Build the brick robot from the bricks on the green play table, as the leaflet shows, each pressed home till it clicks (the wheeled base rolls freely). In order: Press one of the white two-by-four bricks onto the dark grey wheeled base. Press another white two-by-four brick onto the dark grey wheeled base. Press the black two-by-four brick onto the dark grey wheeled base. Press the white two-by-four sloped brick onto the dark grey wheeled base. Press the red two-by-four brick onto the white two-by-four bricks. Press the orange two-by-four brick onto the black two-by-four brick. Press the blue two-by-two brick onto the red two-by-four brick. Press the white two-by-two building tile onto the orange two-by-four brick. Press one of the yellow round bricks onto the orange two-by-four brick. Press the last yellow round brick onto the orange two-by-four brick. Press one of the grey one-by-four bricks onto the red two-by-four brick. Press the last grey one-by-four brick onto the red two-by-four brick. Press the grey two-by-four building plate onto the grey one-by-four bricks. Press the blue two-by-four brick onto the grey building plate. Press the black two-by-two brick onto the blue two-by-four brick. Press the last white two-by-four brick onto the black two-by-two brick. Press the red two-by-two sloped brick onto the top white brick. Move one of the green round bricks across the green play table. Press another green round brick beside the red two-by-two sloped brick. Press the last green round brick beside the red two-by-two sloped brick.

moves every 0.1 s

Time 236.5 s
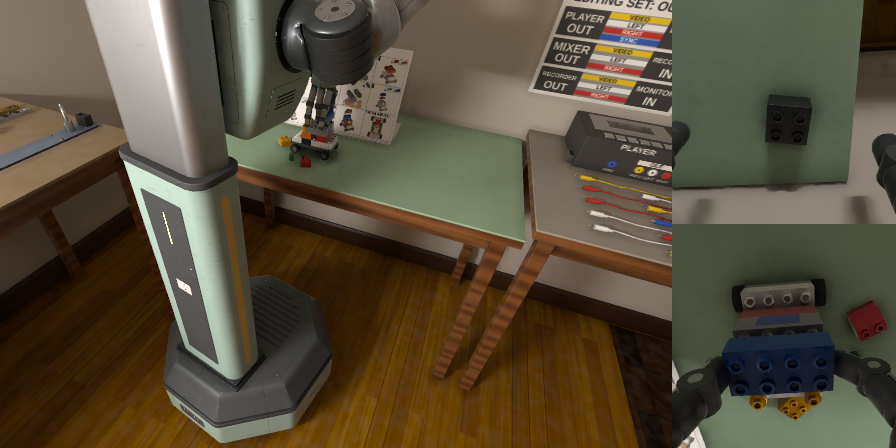C539 R503609510500600499465499406057t500460645i523589640m500534646r477579645e563507478 L437629634501600500412501548122t500570646i523397629m500430648r477398629e411534566

Lt500506499
Lt500503499
Lt500500499m500501500
R500502499 Lt500495500m500505500
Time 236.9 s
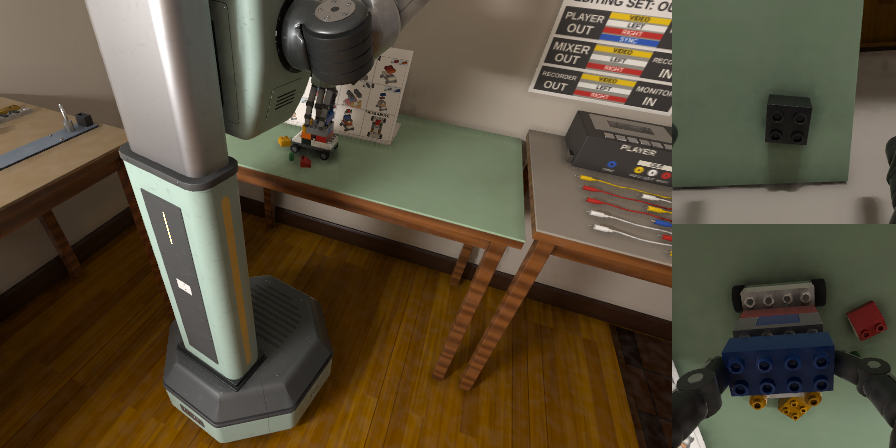C539 R503609510500600499465499406057t500460645i523589640m500534646r477579645e563507478 L437629634501600500412501548126t500574645i523397629m500426647r477398629e411534566

R500506500500499500500 Lt500492500m500509500
R501505500 Lt500490500m500510500
R501502499 Lt500490500m500511500
R500501499 Lt500491499m500511499
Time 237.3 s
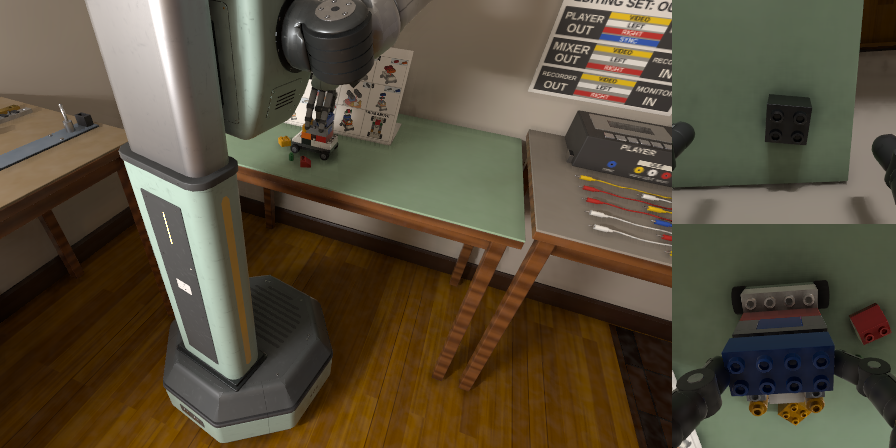C539 R503611511500600499466499406057t500460645i523589640m500534646r477579645e563509479 L437629634501600500412501548112t500566646i523397629m500436647r477398629e411534566

R500502498 Lt500493499m500511499
R501505498 Lt500494500m500511500
R501508498 Lt500494500m500510500
R501510497 Lt500493500m500511500
